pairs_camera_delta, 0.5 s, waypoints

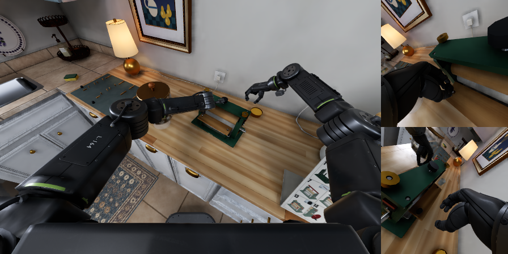R 325 -143 676, -2 60 80, -79 -50 36, 28, tips 12 19 105, 20 60 106, 6 60 106, -9 34 56, -18 33 50. L 70 -90 722, 17 52 84, 37 75 -55, 10, tips 12 -27 105, 20 -52 106, 5 -49 105, -9 -36 47, -18 -35 43. Base. Head 0 52. Camera 660, 0 -61 -79

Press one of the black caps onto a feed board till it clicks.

R: position x=+0 y=+0 z=+0 rotation rx=+0.0 ry=+0.1 rz=-0.1 thumb thumb_x=+0 thumb_y=+0 thumb_z=+0 index index_x=+0 index_y=+0 index_z=+0 middle middle_x=+0 middle_y=+0 middle_z=+0 ring ring_x=+0 ring_y=+0 ring_z=+0 little little_x=+1 little_y=+0 little_z=-1 | L: position x=-2 y=+2 z=+8 grip=-10 thumb thumb_x=+3 thumb_y=-17 thumb_z=-6 index index_x=-2 index_y=+13 index_z=-5 middle middle_x=+1 middle_y=+4 middle_z=-2 ring ring_x=+0 ring_y=+0 ring_z=+0 little little_x=+1 little_y=+1 little_z=+1
